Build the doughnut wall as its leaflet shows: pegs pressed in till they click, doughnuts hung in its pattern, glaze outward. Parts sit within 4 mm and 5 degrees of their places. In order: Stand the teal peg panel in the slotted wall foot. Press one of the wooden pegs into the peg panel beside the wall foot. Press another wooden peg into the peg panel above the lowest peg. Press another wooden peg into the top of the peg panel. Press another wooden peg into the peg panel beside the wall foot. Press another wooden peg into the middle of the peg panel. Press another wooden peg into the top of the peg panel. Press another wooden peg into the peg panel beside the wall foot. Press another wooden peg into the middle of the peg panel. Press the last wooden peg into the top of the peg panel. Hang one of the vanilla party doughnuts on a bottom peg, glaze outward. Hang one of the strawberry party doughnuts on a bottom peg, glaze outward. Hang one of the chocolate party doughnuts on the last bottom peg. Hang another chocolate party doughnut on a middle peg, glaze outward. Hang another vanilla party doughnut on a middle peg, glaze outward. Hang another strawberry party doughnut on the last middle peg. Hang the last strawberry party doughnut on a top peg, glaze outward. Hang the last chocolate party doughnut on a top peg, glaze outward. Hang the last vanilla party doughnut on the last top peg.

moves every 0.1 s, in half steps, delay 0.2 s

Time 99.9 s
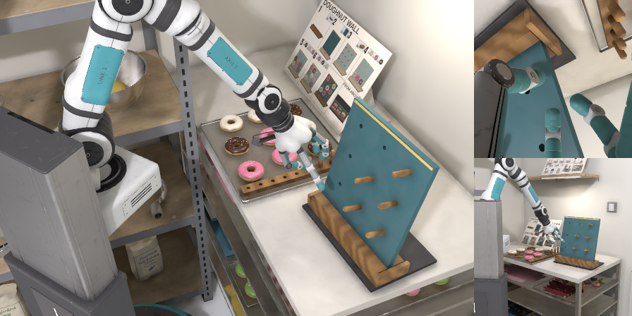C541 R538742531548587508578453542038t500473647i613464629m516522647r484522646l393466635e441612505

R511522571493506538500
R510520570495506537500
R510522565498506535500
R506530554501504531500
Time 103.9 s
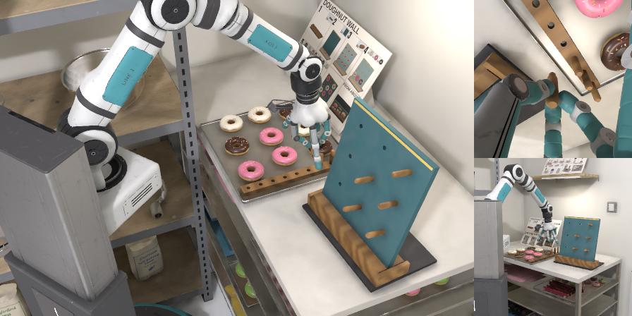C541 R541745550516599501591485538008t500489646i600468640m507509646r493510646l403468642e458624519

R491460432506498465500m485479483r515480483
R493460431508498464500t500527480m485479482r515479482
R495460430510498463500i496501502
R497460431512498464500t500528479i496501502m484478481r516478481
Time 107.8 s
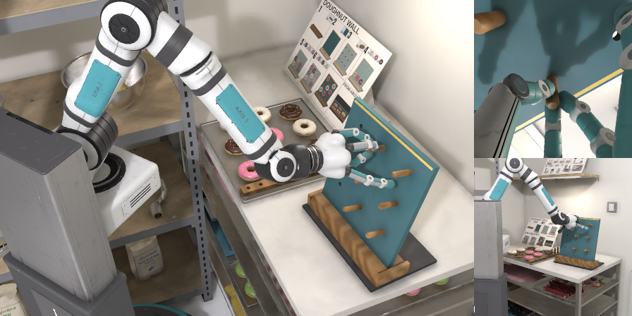C541 R566708497587523543521403510007t500489645i589471645m506509646r493510646l410471645e448615486

R507500505
R505500504
hold
hold
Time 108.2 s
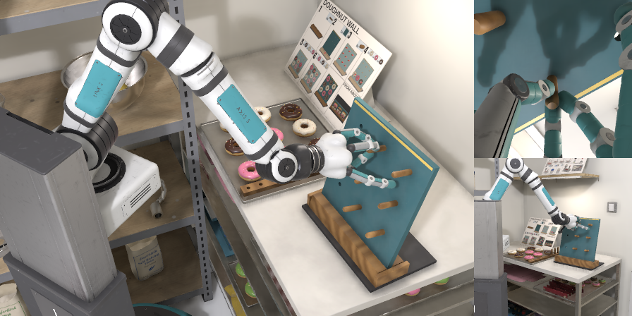C541 R567708497587523543521403510007t500489646i589471645m506509646r493510646l410471645e449616486

R505500504t500524483m487481485r513482485l501500500
R505500504t500509495m495493496r505493496l501500500
R505500504t500499500m500501500r500501500l499500500
R502498504l499500500
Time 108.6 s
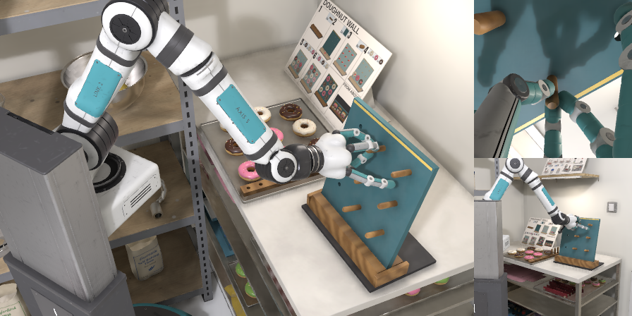C541 R566708497587523543521403510007t500489646i589471645m506509646r492510646l411471645e449615486

Rt500500499m500501499r500501499
R497498499t500500499m501501499r500500499
R482494492t500498499m502502500r498502500
R464490483t500494500i508497496m505506501r496505500l493498496
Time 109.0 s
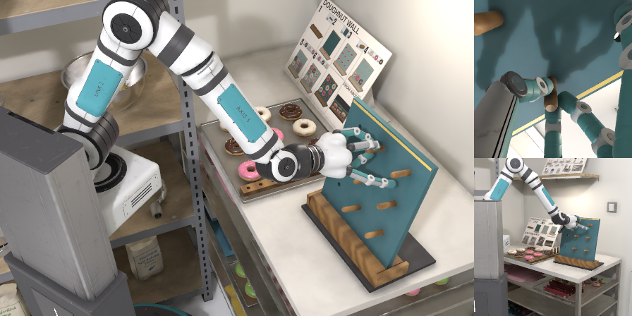C541 R567708498587523544521403510011t500486646i589471645m507510646r491512646l410471645e448615486

R445490482500504504500t500489500i513496492m507509501r493509500l485495491
R436494491501508511500t500489501i513496492m507509501l484495490
R446508517504512520500i513496491l486495490
R461522546506516528500i511496492l491497493
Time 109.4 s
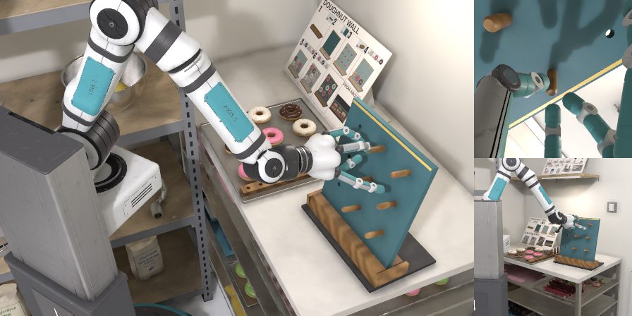C541 R558707494587525542524403509027t500478646i597468641m512517646r487518646l400468639e443613486

R471530565508518532500i509497493l494498495
R474532570507518535500i506498495
R474534570507516535500l498499498
R471534570507516535500
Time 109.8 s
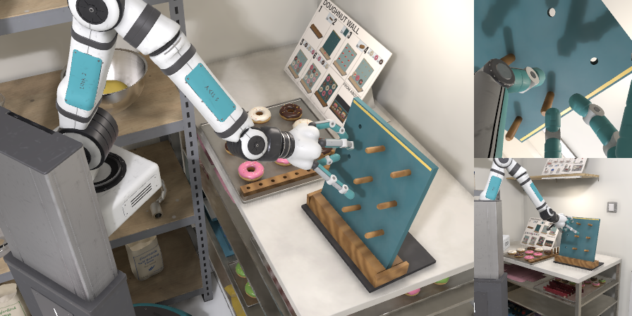C541 R550712504585541533544410500037t500473647i610464631m516521647r484522646l389464631e433608492

R473534569506518533500
R477534567506518533500
R483534566506518533500
R487532561504520534500
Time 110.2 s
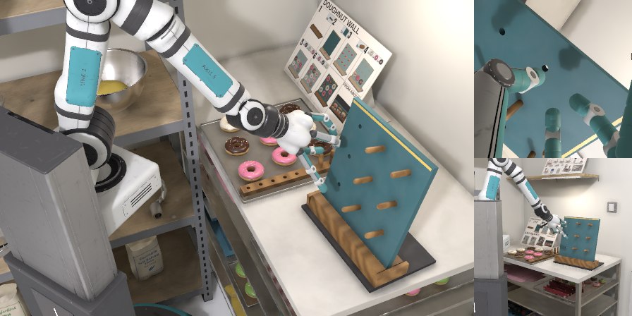C541 R544720519576560525564424489038t500473647i613463629m516521647r484522646l388463629e429607498

R493532558504522532500
R495532555504524532500
R498534551503524530500
R501532549503524528500
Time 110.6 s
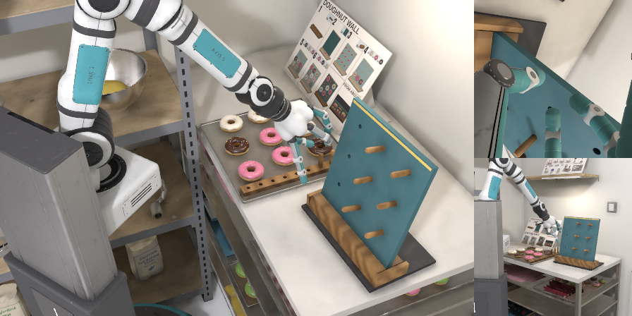C541 R542728532563576517577442475038t500473647i613463629m516521647r484522646l387463629e432608502

R506530545503526528500
R509528543503528528500
R512528539503528528500
R514528535502528526500
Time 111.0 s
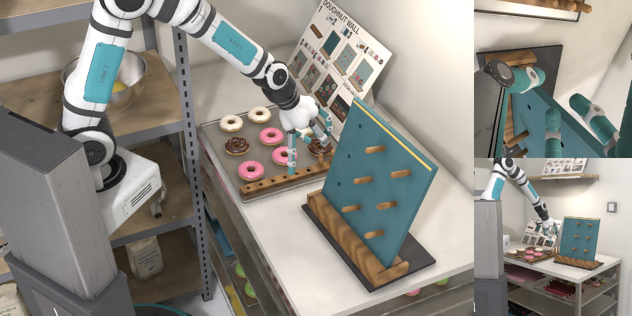C541 R543735542548588508581459458038t500473647i613463629m516521647r484522646l387463629e440612509

R516526534504528525500
R516526534504528525500
R517526532504528525500
R517526532503530523500
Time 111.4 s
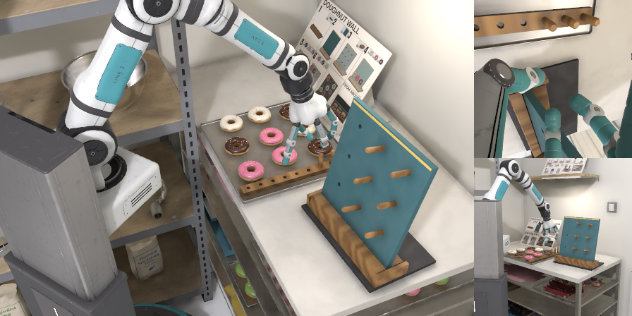C541 R546741550531595502577476440038t500473647i613463629m516521647r484522646l387463629e451618515

R515524533503530523500
R512528532502528526500
R509536529503524523500
R507544526503518519500
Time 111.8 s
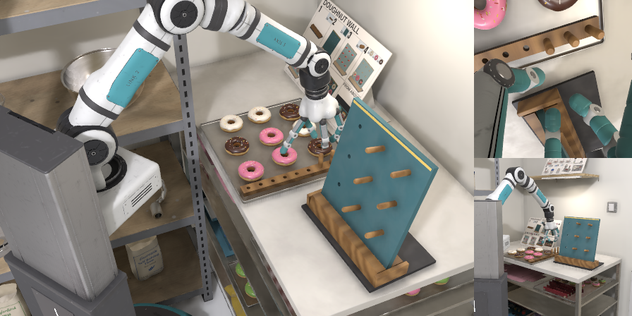C541 R549747557513599499565491424038t500473647i613463629m516521647r484522646l387463629e462628521

R502546517501512511500
R499542507502506504500
R498524501
R497506499500500500500
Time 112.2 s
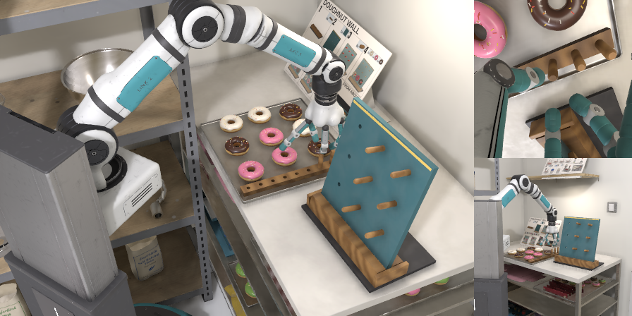C541 R550757562500600499555499417038t500473647i613463629m516521647r484522646l387463629e471638526

hold
hold
R499498498
hold
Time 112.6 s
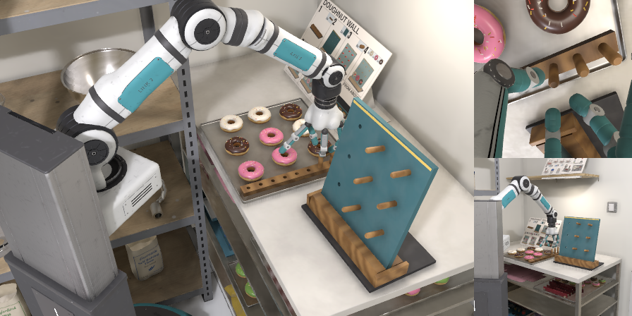C541 R550759562500600499555499417038t500473647i613463629m516521647r484522646l387463629e472640526

hold
R498498496
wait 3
R500510500503500501500t500503500m497496500r502498501
R500524500t500505500m496495500r502497501
R499534498t500505500r503496500
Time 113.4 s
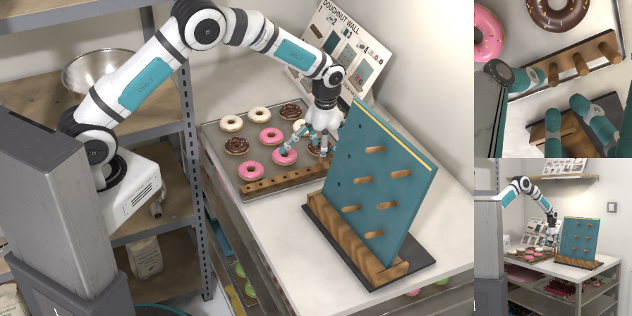C541 R550759561500600499555499417038t500473647i613463629m516521647r484522646l387463629e472640526

R497532499t500505500m496495499r504495499
R497524499t500505500m496495500r504495500
R497516499t500505500m497495500r503496500
Rt500505500m497495500r503496500
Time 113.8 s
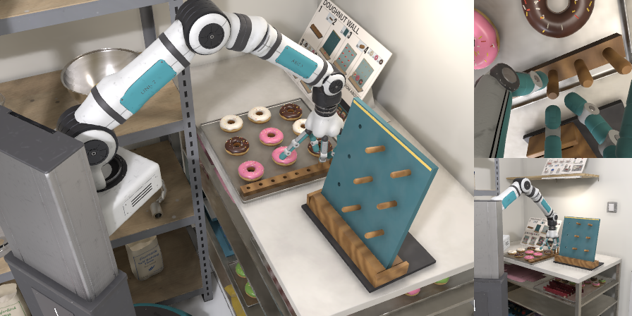C541 R550766562500600501555501417027t500479647i613463629m512516647r487518647l387463629e474643527

Rt500505500m496495500r503495500
Rt500505500m496495500r503496500
Rt500505500m496495499r503495500
Rt500501499m498498498r501498499
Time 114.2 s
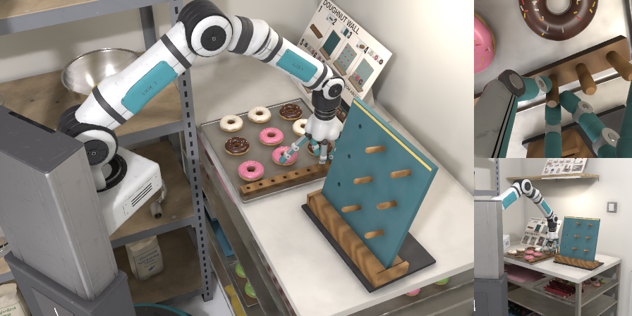C541 R550768562500600501555501417014t500485647i613463629m508511647r491513647l387463629e475645527

Rt500513491i498501501m492489491r508489492l503501502
Rt500525481i496501504m486480483r514481483l506502505
Rt500532474i494502505m482475477r518476478l506502505
R499486498i494502505m483476478r518477478l506502505
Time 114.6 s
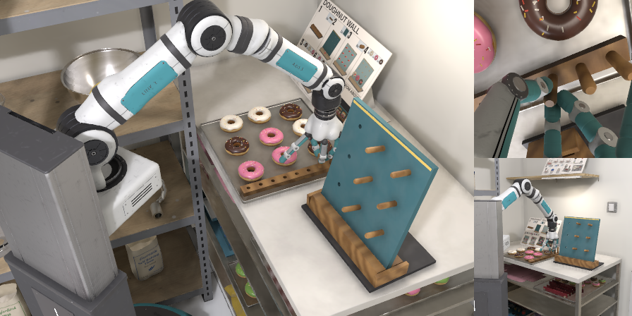C541 R550768562500600501555501417009t500486647i612464630m506509647r492510647l388463630e475645527

R499466498t500530476i494502505l506502505
R496442497499498498500i494502505m484477479l506502504
R494424494500496496500i494502504l506502504
R492426486500488491500i494502504l506502504
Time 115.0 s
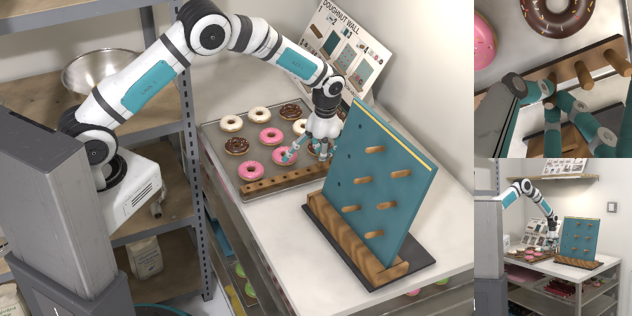C541 R550765562500600501555501417006t500488645i605466636m505507646r492510646l395466636e474643527

R486444474500480484500i495502503l506502504
R482466466500474479500i494502504l507502504
R478484464499470478500i494502503m484478479l507503504
R478496462499470478500
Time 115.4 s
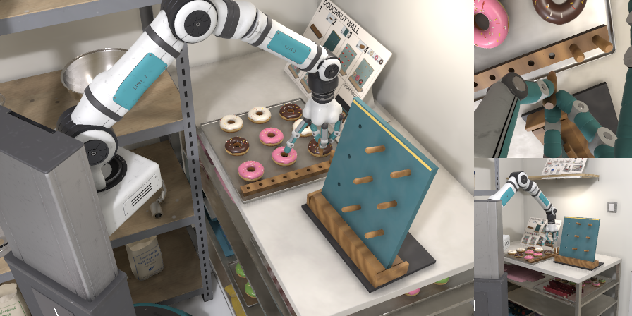C541 R549751559507600501562496422006t500488645i599468640m505507646r492510646l403468641e466632523

R478500462499470478500i497501501l504502502
R478498462498472479500i496501502
R478498462498472479500
R478498462498472476500
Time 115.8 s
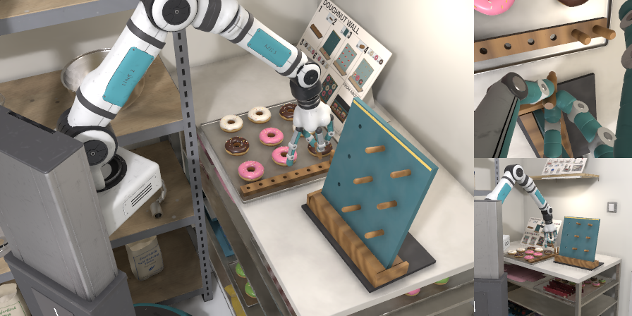C541 R545749551523597504576484437006t500488645i592470644m505507646r492510646l409471644e458623518

R477500460498472476500
R477500460497472477500
R479498461497472477500
R481498460497472477500
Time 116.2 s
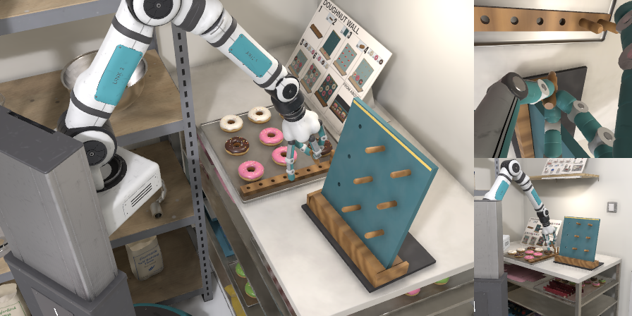C541 R541749543538592509584470454006t500488645i589471645m505507646r492510646l411471645e451618513

R483498459498474474500
R483500459498474474500
R486500460498474474500
R488500461497476472500
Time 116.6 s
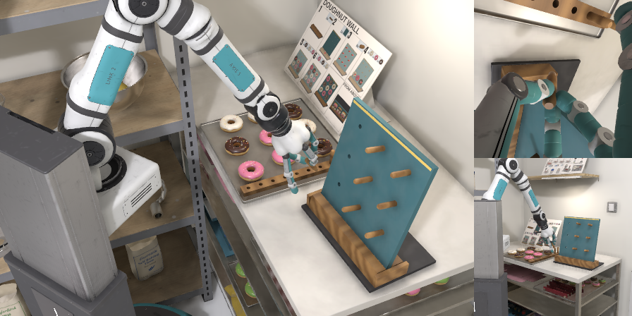C541 R537749536551584516584454473006t500488645i589471645m505507646r492510646l411471645e446614508

R493500461497478472500r518476477
R494500460497478470500
R495500462497478470500
R495502462497480470500
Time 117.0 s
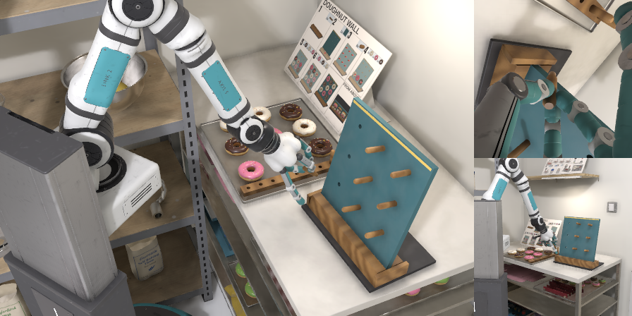C541 R535749528563573525577437489006t500488645i589471645m505507646r492510646l411471645e446614504

R500500462496482468500
R503500462498484467500
R503502462497486465500
R501502463497488465500
